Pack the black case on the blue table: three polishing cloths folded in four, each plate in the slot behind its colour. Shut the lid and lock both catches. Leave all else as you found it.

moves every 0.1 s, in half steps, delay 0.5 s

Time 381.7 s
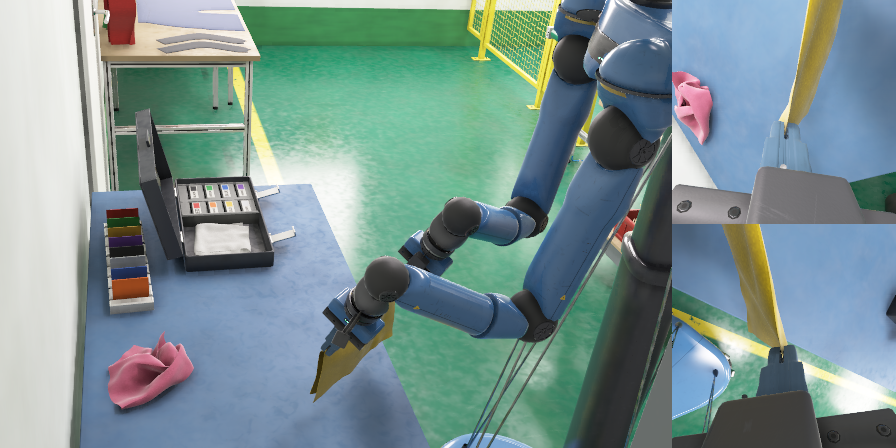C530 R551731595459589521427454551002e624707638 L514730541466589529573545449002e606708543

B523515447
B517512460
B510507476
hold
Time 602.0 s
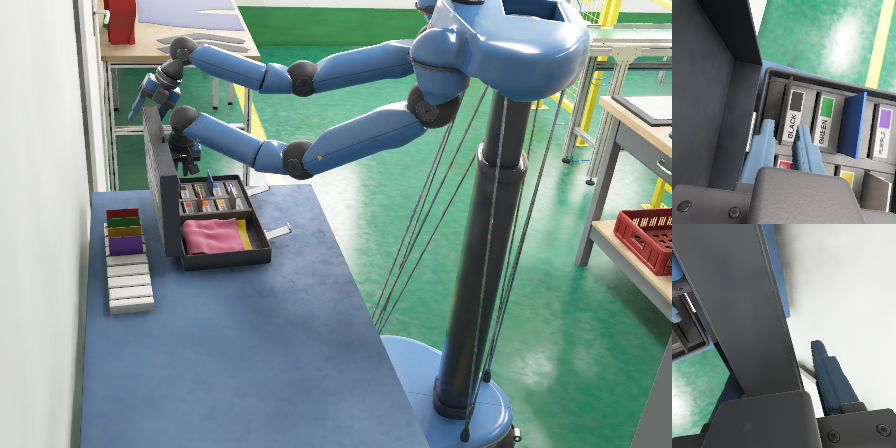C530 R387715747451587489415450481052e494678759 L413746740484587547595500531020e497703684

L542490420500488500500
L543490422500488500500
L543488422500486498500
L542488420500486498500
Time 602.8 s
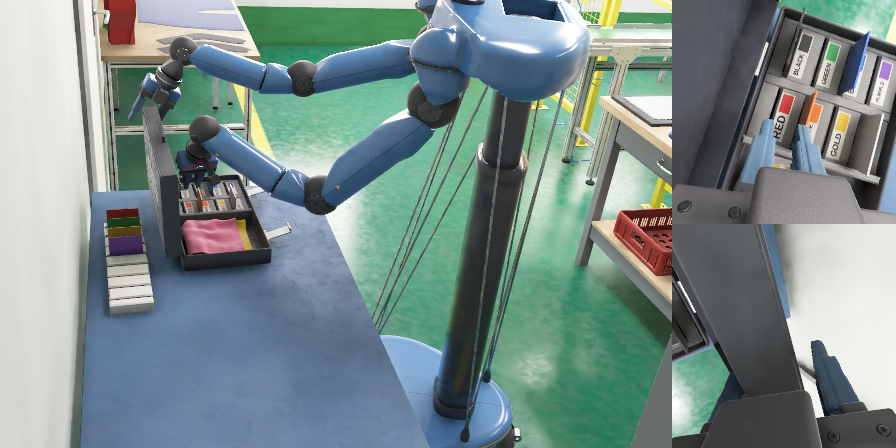C530 R387715746451587489415450481052e494678759 L427742714477587544589500545020e512722671

L523496412500474500500
L519498409500470500500
L517500409500470498500
L517500409500470498500
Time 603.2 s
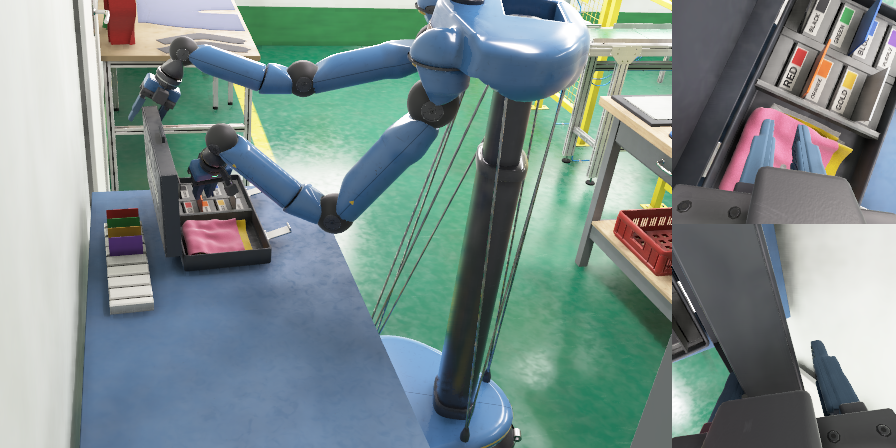C530 R387715747451587489416450481052e494678759 L435740698473587542585501553020e519728665

L516500407500468500500
L516500407500468500500
L517500409498468500500
L517500411498470500500
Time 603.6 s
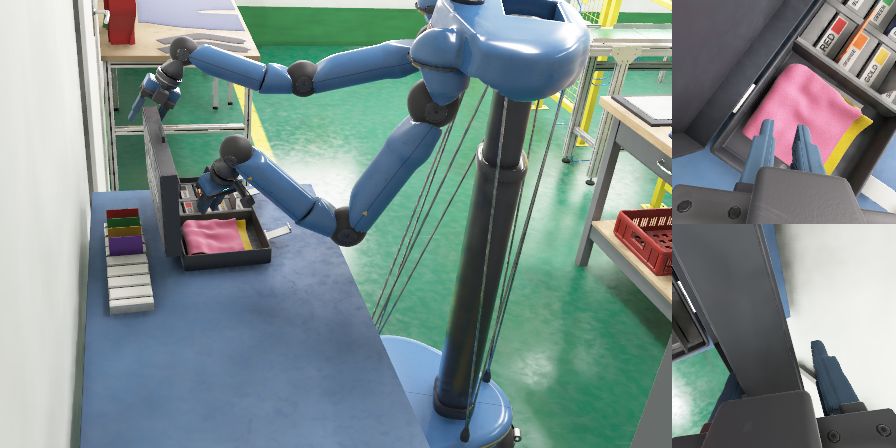C530 R387715747451587489416450481052e494678759 L440739678465586536572500569020e526732658

L515500428500476500500
L509498446500480500500
R504496499500498500500 L500498470498486500500
R510494499500496502500 L493500489498492500500
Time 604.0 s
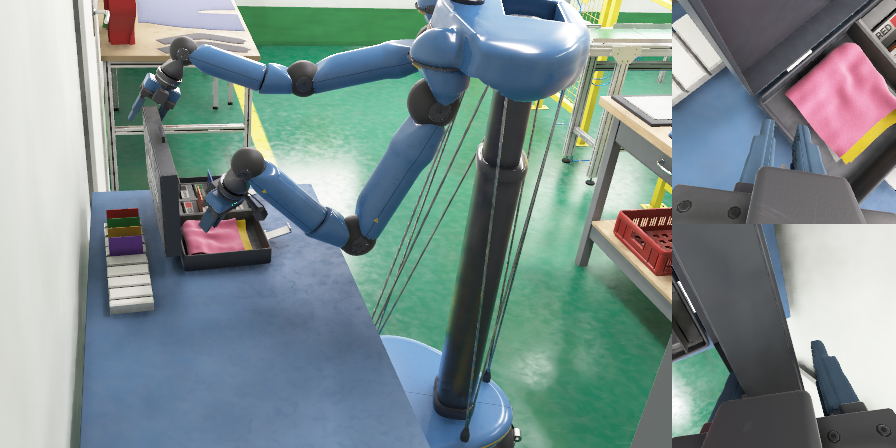C530 R387715747451587489416450481052e494678759 L443739657458587527553500585020e532735653

R516492502500496502500 L485500496500492500500
R525492503498496502500 L481500496500490500500
R533490504498494502500 L479498495500488500500
R541492507 L479498495500488500500
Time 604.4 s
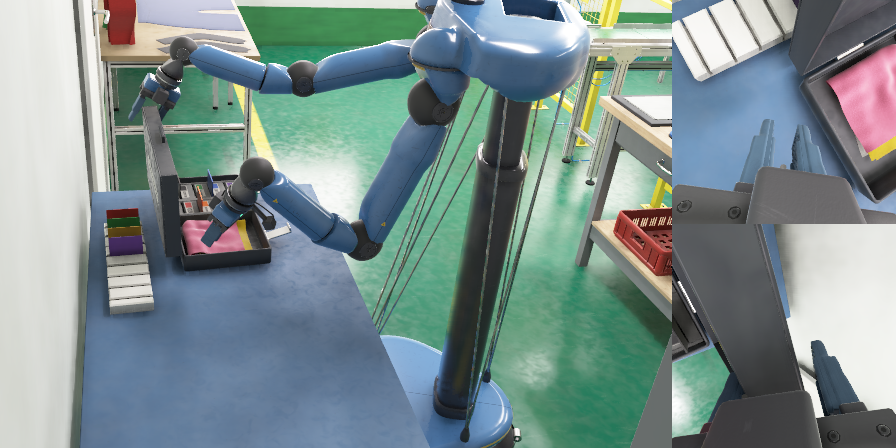C530 R387715746451587489416450481052e494678759 L446739643453586519537500593020e535736649

R549492508500496502500 L479498495500488500500
R554496509498496502500 L481500494500488500500
R556502513498496502500 L481498494500488500500
R556508515 L481498494500488500500
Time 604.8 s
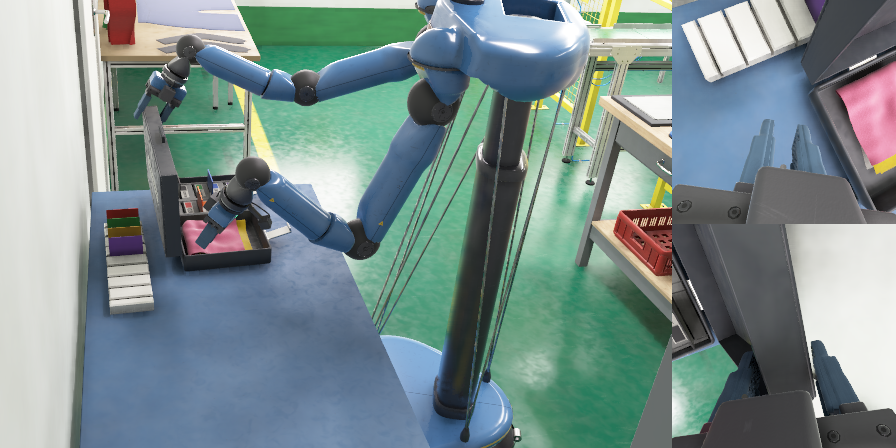C530 R391713747450586487417448478052e496685759 L442739641452587515531500595020e534735649

R554512515499500504500 L479500495500490500500
R552516516497500508500 L479500495498490500500
R550518516496500513500 L479498495500488500500
R548518516494500515500 L481498494500488500500
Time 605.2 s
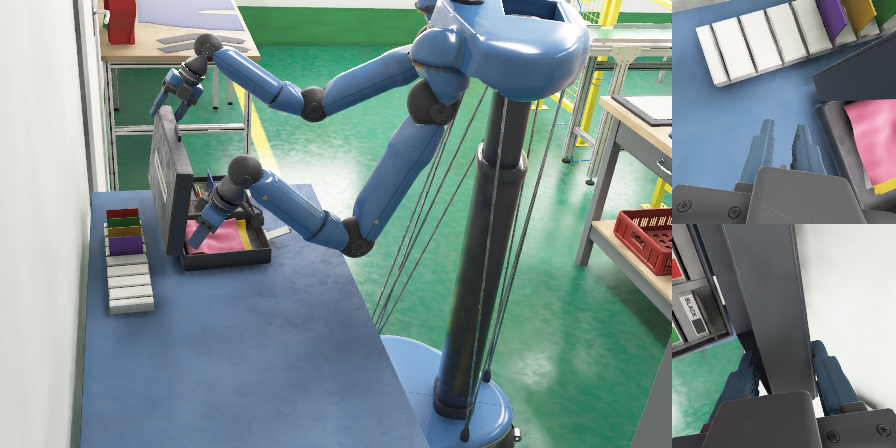C530 R402711749449584485419446476052e502697761 L438739640451587511522500598020e531734649

R548522516494500517500 L481500494500488500500
R546526514494500519500 L479498495500488502500
R544528513494500519500 L479498495500488502500
R540532513494500517500 L481500494500488500500
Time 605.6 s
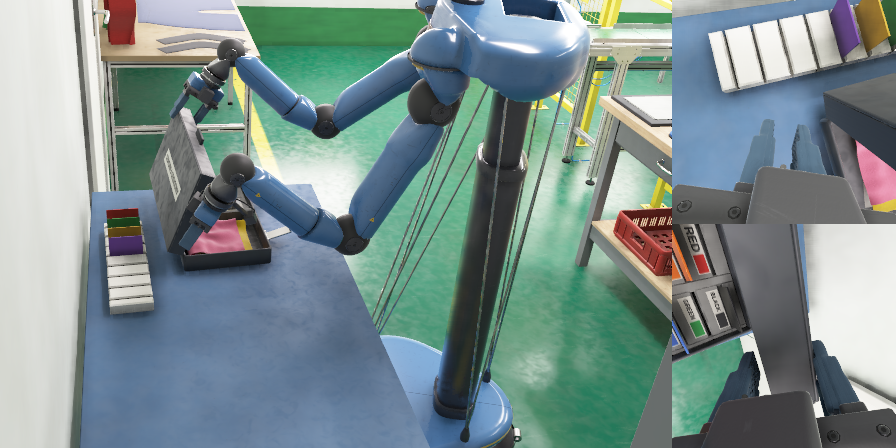C530 R414714752444581483422441476052e512710763 L433739639451587506513500599020e528732649

R538534513494500517500 L479500495498488500500
R536538512494500519500 L479500495500490500500
R534540512493500521500 L481500494500488500500
R532542510493500523500 L479498495500488500500
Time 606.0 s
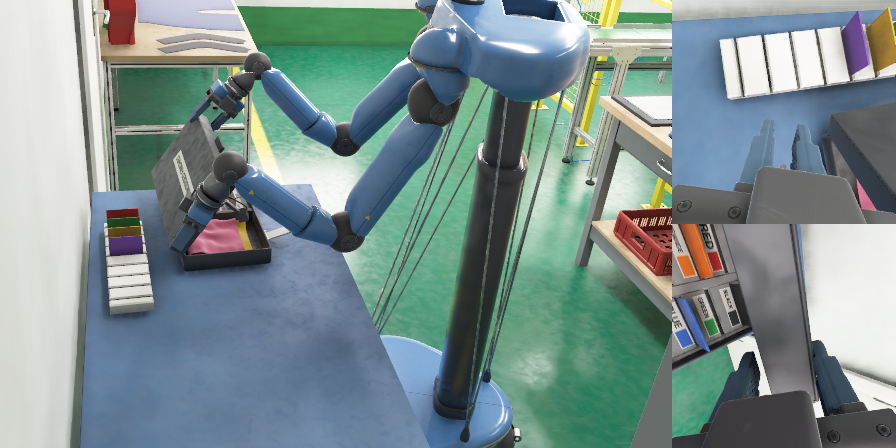C530 R427719756432570479433429480052e530726766 L428739638450587502503500600020e524731650

R529540508493500525500 L479498495500488500500
R529540508491500525500 L481500494500488500500
R527542507491500525500 L481500494500490500500
R523542507493500525500 L481498494500490500500
